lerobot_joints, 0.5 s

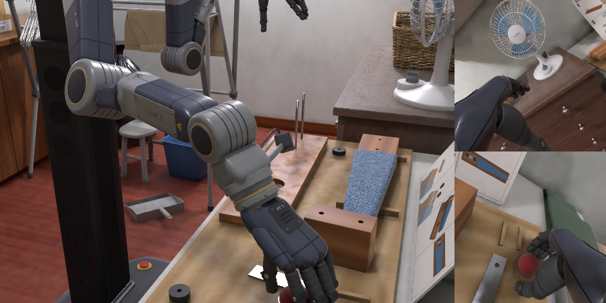R joints 48 45 -29 47 26 -52 -10, 587 -524 35, -1 0 -100, 94 -34 -1, 56, tips 15 11 125, 21 82 125, 4 82 125, -12 83 122, -27 84 109. L joints 34 3 35 137 52 -103 -40, 323 356 243, 34 0 -94, -94 0 -34, 96, tips 15 12 123, 21 -106 124, 4 -106 125, -13 -107 122, -28 -104 102. Torso joints 640. Base. Camera 705 -1077 477, -33 86 -39, 93 36 -1
{"right_j1.pos": 48.4, "right_j2.pos": 44.9, "right_j3.pos": -29.1, "right_j4.pos": 46.9, "right_j5.pos": 25.7, "right_j6.pos": -51.8, "right_j7.pos": -9.8, "right_grip.pos": 59, "right_thumb_x.pos": 15.3, "right_thumb_y.pos": 10.5, "right_thumb_z.pos": 124.8, "right_index_x.pos": 21.0, "right_index_y.pos": 81.7, "right_index_z.pos": 125.2, "right_middle_x.pos": 4.1, "right_middle_y.pos": 82.0, "right_middle_z.pos": 125.4, "right_ring_x.pos": -12.4, "right_ring_y.pos": 82.6, "right_ring_z.pos": 121.7, "right_little_x.pos": -27.2, "right_little_y.pos": 84.2, "right_little_z.pos": 109.5, "left_j1.pos": 34.4, "left_j2.pos": 2.9, "left_j3.pos": 34.6, "left_j4.pos": 136.7, "left_j5.pos": 52.0, "left_j6.pos": -103.4, "left_j7.pos": -39.8, "left_grip.pos": 100, "left_thumb_x.pos": 15.0, "left_thumb_y.pos": 12.0, "left_thumb_z.pos": 123.1, "left_index_x.pos": 21.1, "left_index_y.pos": -105.7, "left_index_z.pos": 124.2, "left_middle_x.pos": 4.0, "left_middle_y.pos": -106.2, "left_middle_z.pos": 125.3, "left_ring_x.pos": -12.6, "left_ring_y.pos": -106.9, "left_ring_z.pos": 121.5, "left_little_x.pos": -28.2, "left_little_y.pos": -104.4, "left_little_z.pos": 102.2, "t1.pos": 639.5, "forward.pos": 0.0, "left.pos": 0.0, "turn_left.pos": 0.0}

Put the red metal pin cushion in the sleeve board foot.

{"right_j1.pos": 48.4, "right_j2.pos": 44.9, "right_j3.pos": -29.0, "right_j4.pos": 46.9, "right_j5.pos": 25.6, "right_j6.pos": -51.8, "right_j7.pos": -9.8, "right_grip.pos": 43, "right_thumb_x.pos": 15.4, "right_thumb_y.pos": 17.2, "right_thumb_z.pos": 124.8, "right_index_x.pos": 20.9, "right_index_y.pos": 72.1, "right_index_z.pos": 125.2, "right_middle_x.pos": 4.1, "right_middle_y.pos": 72.3, "right_middle_z.pos": 125.4, "right_ring_x.pos": -12.4, "right_ring_y.pos": 72.9, "right_ring_z.pos": 121.7, "right_little_x.pos": -27.2, "right_little_y.pos": 76.2, "right_little_z.pos": 109.5, "left_j1.pos": 34.4, "left_j2.pos": 2.9, "left_j3.pos": 34.6, "left_j4.pos": 136.7, "left_j5.pos": 52.0, "left_j6.pos": -103.4, "left_j7.pos": -39.8, "left_grip.pos": 100, "left_thumb_x.pos": 15.0, "left_thumb_y.pos": 12.0, "left_thumb_z.pos": 123.1, "left_index_x.pos": 21.1, "left_index_y.pos": -105.7, "left_index_z.pos": 124.2, "left_middle_x.pos": 4.0, "left_middle_y.pos": -106.2, "left_middle_z.pos": 125.3, "left_ring_x.pos": -12.6, "left_ring_y.pos": -106.9, "left_ring_z.pos": 121.5, "left_little_x.pos": -28.2, "left_little_y.pos": -104.4, "left_little_z.pos": 102.2, "t1.pos": 639.6, "forward.pos": 0.0, "left.pos": 0.0, "turn_left.pos": 0.0}
